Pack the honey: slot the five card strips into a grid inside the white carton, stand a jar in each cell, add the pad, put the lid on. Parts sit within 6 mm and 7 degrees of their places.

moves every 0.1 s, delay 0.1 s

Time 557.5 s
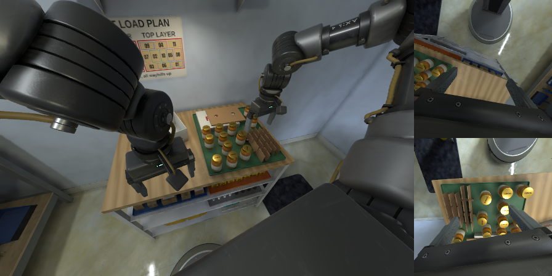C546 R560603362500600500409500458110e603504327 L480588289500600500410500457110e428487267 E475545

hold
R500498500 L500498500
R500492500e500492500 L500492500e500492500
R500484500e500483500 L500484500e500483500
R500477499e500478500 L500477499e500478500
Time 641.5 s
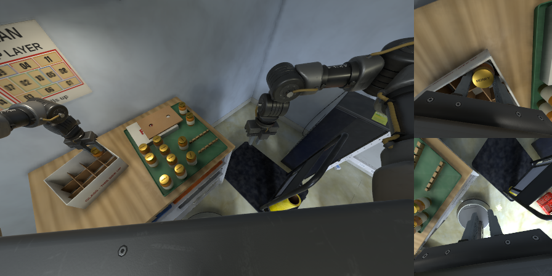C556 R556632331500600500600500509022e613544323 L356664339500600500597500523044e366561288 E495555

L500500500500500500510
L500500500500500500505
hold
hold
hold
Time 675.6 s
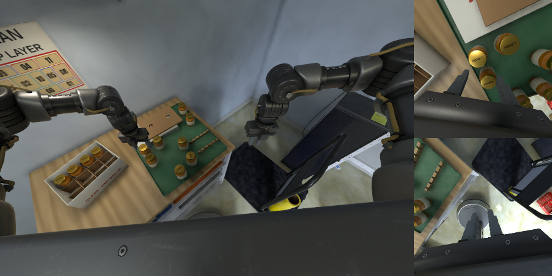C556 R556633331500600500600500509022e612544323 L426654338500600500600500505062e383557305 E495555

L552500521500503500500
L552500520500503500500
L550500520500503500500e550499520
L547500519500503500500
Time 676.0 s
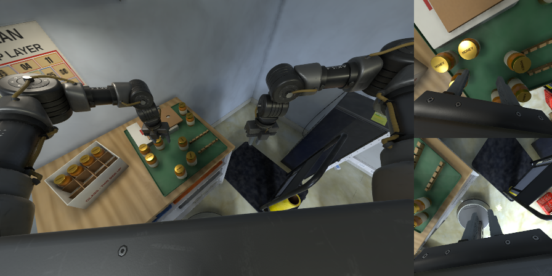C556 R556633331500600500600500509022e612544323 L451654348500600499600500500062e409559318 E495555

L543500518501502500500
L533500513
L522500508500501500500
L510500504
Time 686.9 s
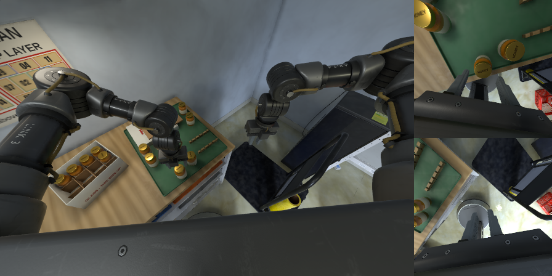C556 R556632331500600500600500509022e613543323 L470654313500600500599500517062e416559320 E495555

hold
L500505500
L500512500
L500519500
L500522500
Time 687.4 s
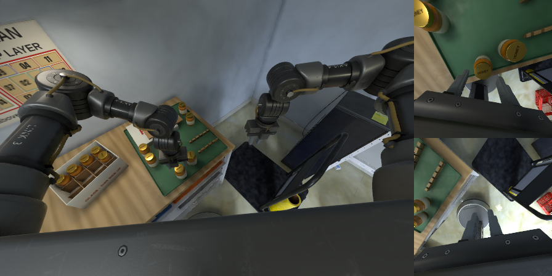C556 R556632331500600500600500509022e612543323 L470656313500600500599500516062e416561320 E495555

L500519500
L500513500
L500507500
hold
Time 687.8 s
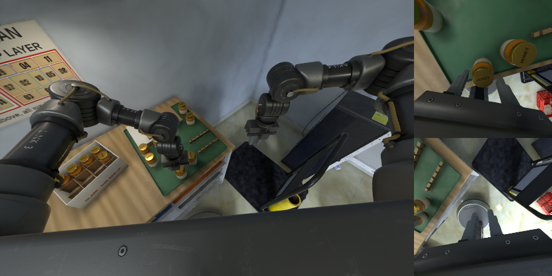C556 R556632331500600500600500509022e613543323 L470664313500600500599500516062e417567319 E495555

hold
L500499500500499500472
hold
hold
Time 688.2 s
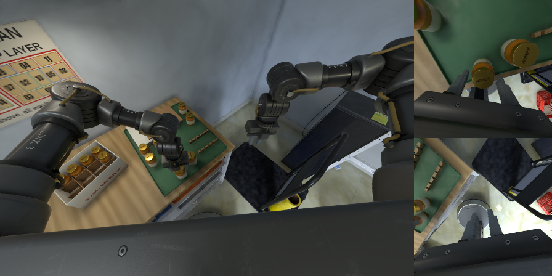C556 R556632331500600500600500509022e613543323 L470664313500600500599500517061e417567319 E495555

hold
hold
hold
L500492500
L500482499
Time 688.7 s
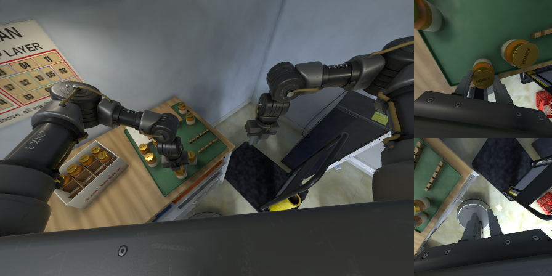C556 R556632331500600500600500509022e613543323 L470664313500600500598500517045e417567320 E495555

L500468500
L499457500e496464502
Re499498500 L496451499e497448501
L489454499e492449497
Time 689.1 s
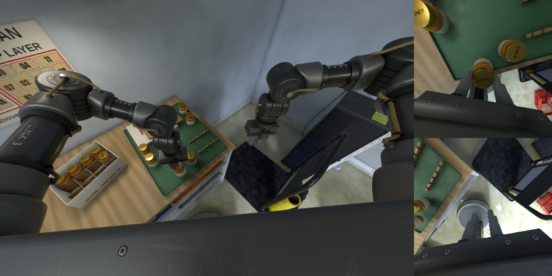C556 R556633331500600499600500509022e612544323 L470651313500600500598500517045e416553320 E495555

L475463498499498500500e474462490
L461472498500497500500e459474484
L451487496500496500500e450488479
L447495496500496500500e448495475
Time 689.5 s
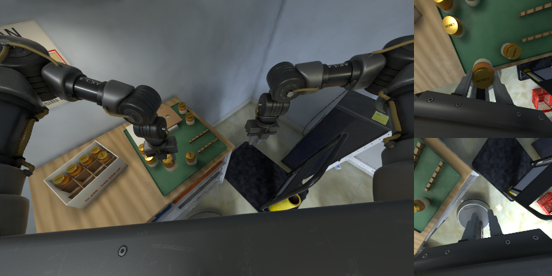C556 R556632331500600500600501509022e612543323 L460636312500600500598500520045e405541316 E495555

L446498496500496500500e446498470
L447498497500496500500e450499467
L447499496500496500500e452501463
L446499496500496501500e455501461
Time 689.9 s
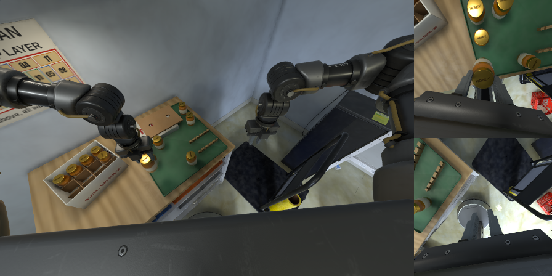C556 R556632331500600499600500509022e613543323 L438635311501600500597499525045e383540304 E495555

L447499495500496500500e459502458
L446499496500495500500e461502455
L447499496500495500500e466504455
L447499496500496501500e471504457
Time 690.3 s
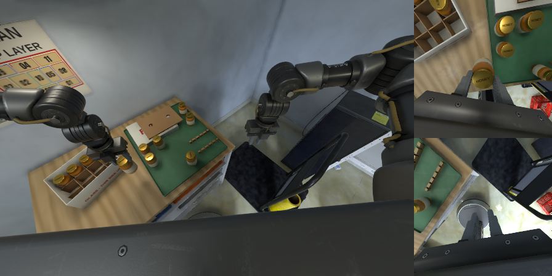C556 R556632331500600500600500509022e613543323 L412635309501600500594499533045e361541281 E495555

L447499496500496501500e475505458
L447499496500496500500e479505459
L447499497500496500500
L447499496500496501500
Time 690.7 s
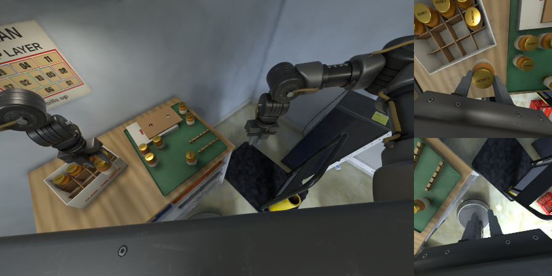C556 R556632331500600500600500509022e613543323 L391635307501600500593499537045e353543267 E495555

L447499496500495501500
L448498497501495500500
L450498497500496500500
L455499497500497501500
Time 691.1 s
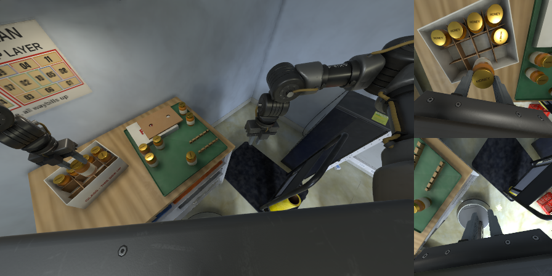C556 R556632331500600500600500509022e613543323 L368635306501600500590499544045e348546253 E495555

L467499498500498501500
L479499499500498501500
L491498500
L498498500
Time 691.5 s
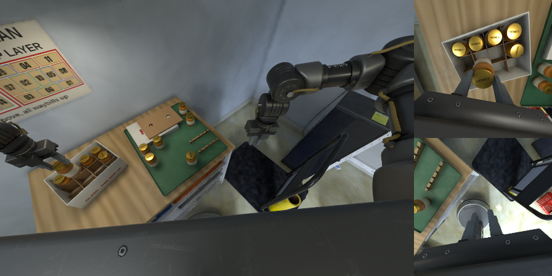C556 R556632331500600500600500509022e613543323 L353636305500600500588500547045e347548248 E495555

hold
hold
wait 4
L501499500
hold
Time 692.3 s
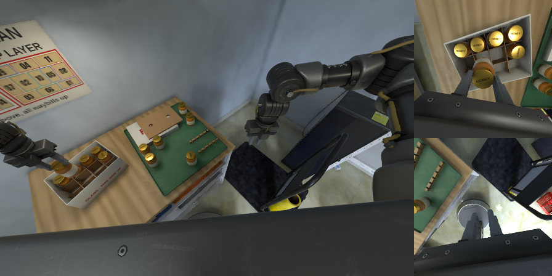C556 R556632331500600500600500509022e613543323 L353636305500600500588500547045e347548248 E495555

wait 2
L501505500
L501513500
L500522499e501503504
L500528499
